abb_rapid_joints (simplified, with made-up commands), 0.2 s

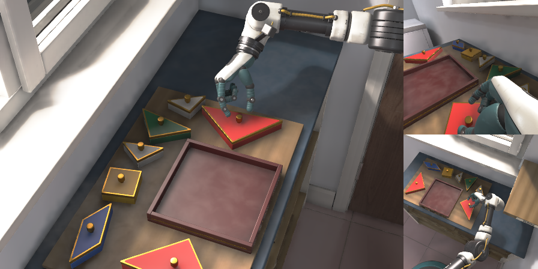R joints 27 60 50 104 -75 -21, 455 -561 84, 7 67 -74, 100 -9 1, 26, tips 15 18 125, 15 76 126, 6 44 75, -10 40 66, -21 39 60. Torso joints 332. Base. Camera 949 361 1084, -27 -63 -72, -92 39 0
MoveAbsJ [26.8,59.9,50.2,104.0,-74.6,-20.9], v10, fine, tool0;
g_MoveTo 26.2;
Set_thumb [14.8,18.4,124.6];
Set_index [15.3,75.6,125.6];
Set_middle [6.1,43.6,74.6];
Set_ring [-9.9,40.2,66.4];
Set_little [-21.4,39.3,59.7];
Set_torso [331.8];
Set_base [0.0,0.0,0.0];

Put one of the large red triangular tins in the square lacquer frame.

MoveAbsJ [26.7,59.8,50.0,104.0,-74.5,-21.1], v10, fine, tool0;
g_MoveTo 24.7;
Set_thumb [14.8,21.3,124.6];
Set_index [15.3,72.5,125.6];
Set_middle [6.0,43.6,74.5];
Set_ring [-9.9,40.2,66.2];
Set_little [-22.0,39.3,59.0];
